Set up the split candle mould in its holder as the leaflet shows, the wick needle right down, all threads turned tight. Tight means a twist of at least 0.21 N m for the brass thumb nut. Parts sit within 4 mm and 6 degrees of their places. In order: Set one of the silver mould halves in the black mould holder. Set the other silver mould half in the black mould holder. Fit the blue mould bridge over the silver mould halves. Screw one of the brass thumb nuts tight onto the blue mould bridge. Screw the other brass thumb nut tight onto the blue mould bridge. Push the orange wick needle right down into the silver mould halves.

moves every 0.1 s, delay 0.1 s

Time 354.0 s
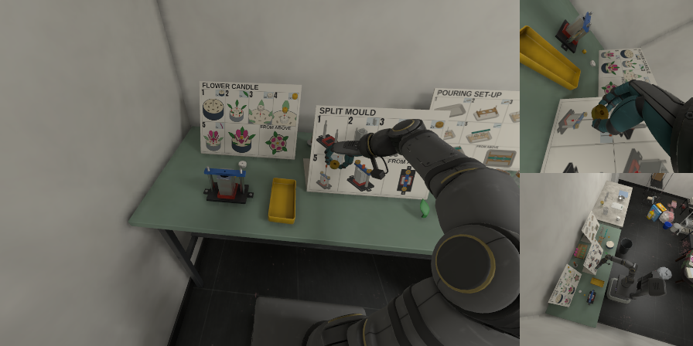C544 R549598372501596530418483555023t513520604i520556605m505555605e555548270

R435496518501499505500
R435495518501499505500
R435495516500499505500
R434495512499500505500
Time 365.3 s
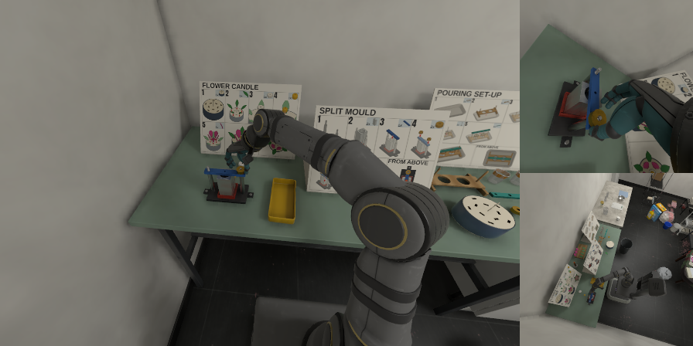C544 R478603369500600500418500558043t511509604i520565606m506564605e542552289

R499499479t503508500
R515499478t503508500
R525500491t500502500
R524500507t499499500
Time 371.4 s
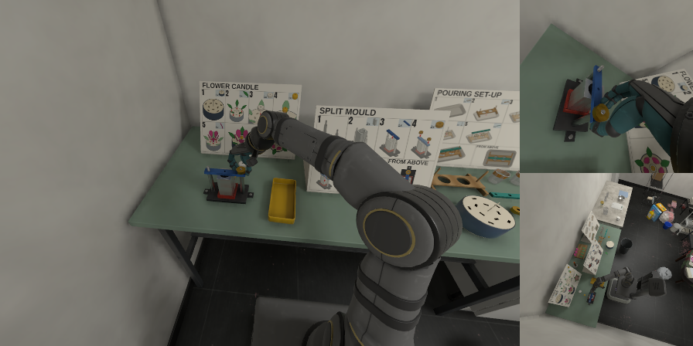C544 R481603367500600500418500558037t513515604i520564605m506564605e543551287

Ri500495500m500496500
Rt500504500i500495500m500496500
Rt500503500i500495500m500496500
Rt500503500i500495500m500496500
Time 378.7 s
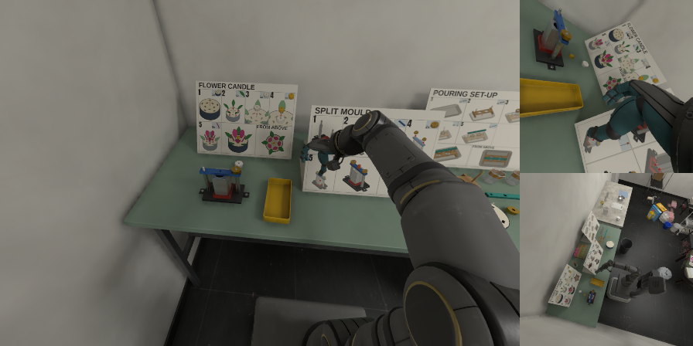C544 R535593361500600510447492584054t512506604i520573605m505573605e541545259

B502457500
B503451500
B503445499
B503439499
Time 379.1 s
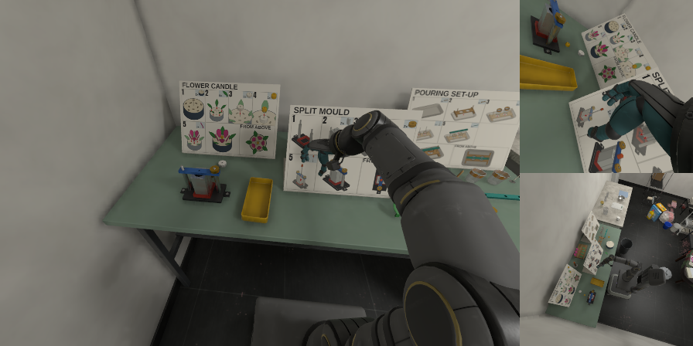C544 R535593361500600510447492584054t512506604i520573605m505573605e541545259

B503434500
B503431500
B503429500
B503427500
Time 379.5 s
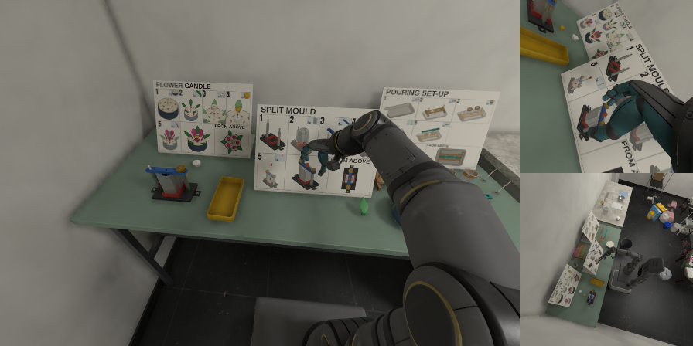C544 R535593361500600510447492584054t512506604i520573605m505573605e541545259

B503426500
B503426499
B504428499
B504430500
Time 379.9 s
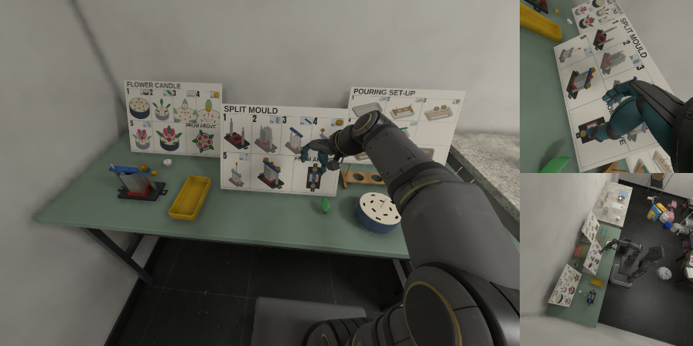C544 R535593361500600510447492584054t512506604i520573605m505573605e541545259

B503433500
B502437500
B502442500
B503447500
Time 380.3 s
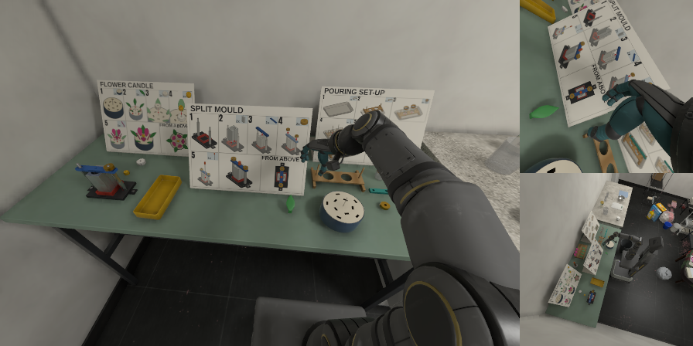C544 R535593361499600510447492584054t512506604i520573605m505573605e541545259

B503453499
B502460499
B501468500
B501476500
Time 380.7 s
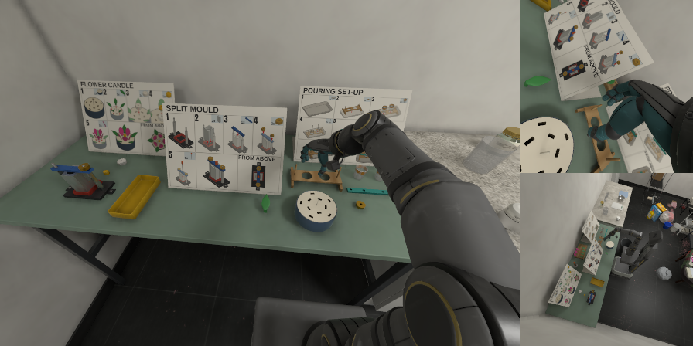C544 R535593361499600510447492584054t512506604i520573605m505573605e539545259

B501485500
B500493500
hold
hold
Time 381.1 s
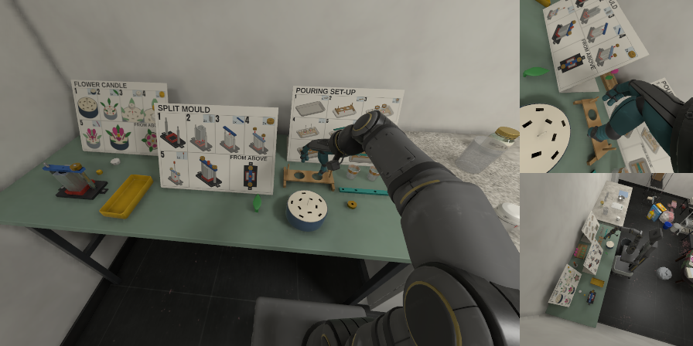C544 R535593361500600510447492584054t512506604i520573605m505573605e541545259

hold
hold
R510503498504498499500
R521506496508495499500
R537511494509491497500
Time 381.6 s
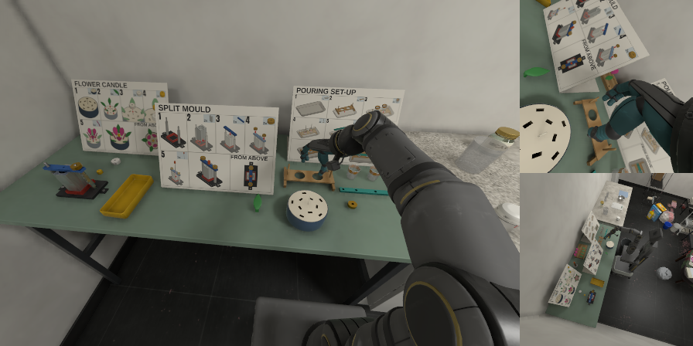C544 R536594361500599512446490583054t512506604i520573605m505573605e541545258

R549515493506488496500
R556519492502487495500
R558523492497486496500
R556529493492485497500
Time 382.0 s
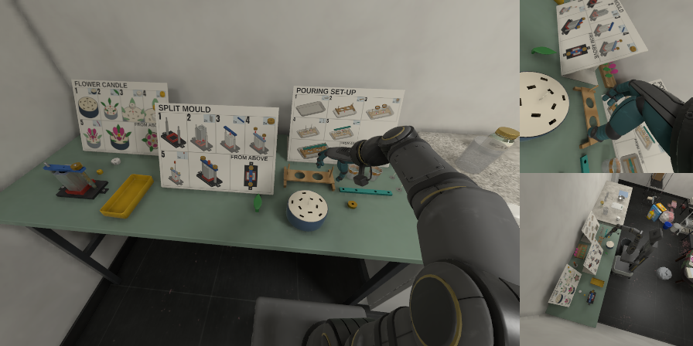C544 R550598359502598519436487575054t512506604i520573605m505573605e542545260

R551536495489485499500
R542541496488486500500
R534541497488488501500
R524536498491491501500
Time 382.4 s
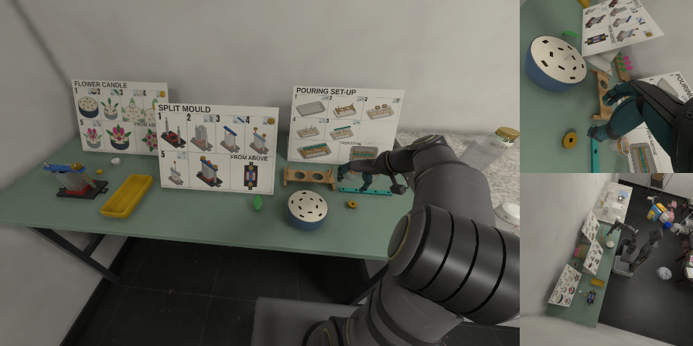C544 R570611357501600507422496562054t512506604i520573605m505573605e546549281

R515529499494495501500
R507518499
hold
hold
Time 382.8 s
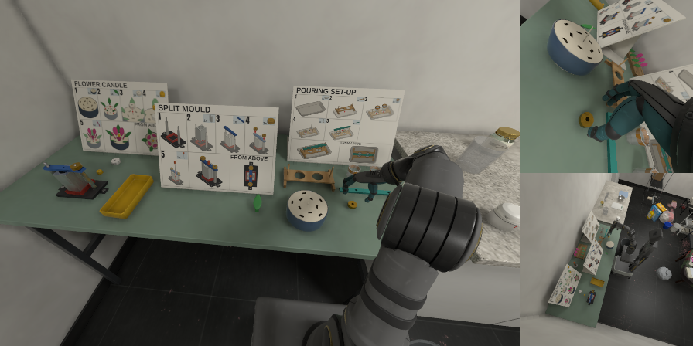C544 R574621356500600500418500558054t512506604i520573605m505573605e548552287

hold
hold
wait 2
R501507500t500507500i500495500m500495500
R501515500500499499500
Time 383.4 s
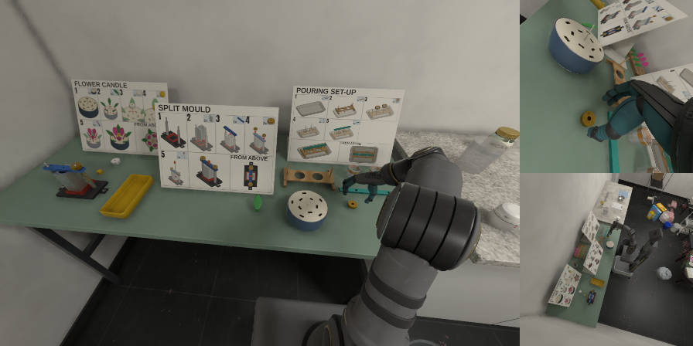C544 R575621356500600500418500558052t513507604i520572605m505572605e549552287

R501521500i500495500m500495500
R500521500t500505500i500495500m500495500
R500519500t500504500i500495500m500495500
R500516500i500495500m500495500
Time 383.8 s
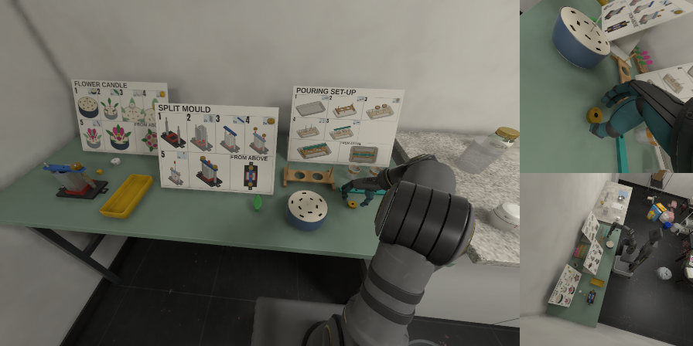C544 R575629356501600500418501557038t513514604i520565605m505565605e549553289

R500511500t500504500i500495500m500496500
Ri500495500m500496500
Rt500503500i500495500m500496500
Rt500503500i500495500m500496500
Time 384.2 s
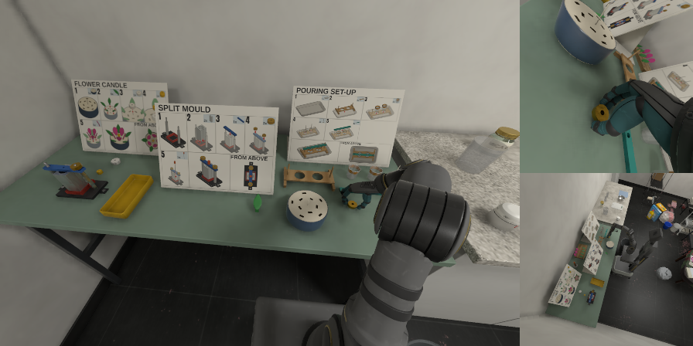C544 R575631356501600500418501557029t513518604i520559605m505560605e550554290

Rt500503500i500495500m500496500
Rt500504500i500495500m500496500
Rt500499500i500500499m500496500
Ri500501499m500496500
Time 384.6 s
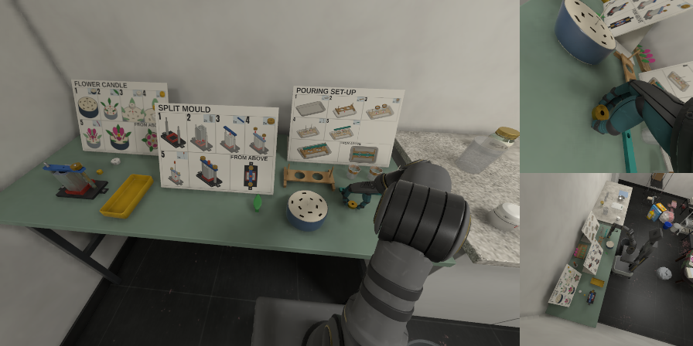C544 R575631356501600500418501557025t512518605i520556606m505556605e550554290

Rt500504499i499496499m500500499
Rt501511498i499494499m500498499
Rm500499499
Rm500497499
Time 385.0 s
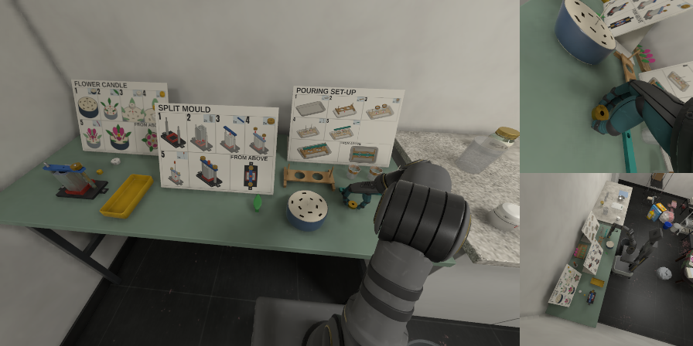C544 R575631356501600500418501557024t512519604i520556605m505556605e550554290

Rt501510498i499494499
hold
hold
hold
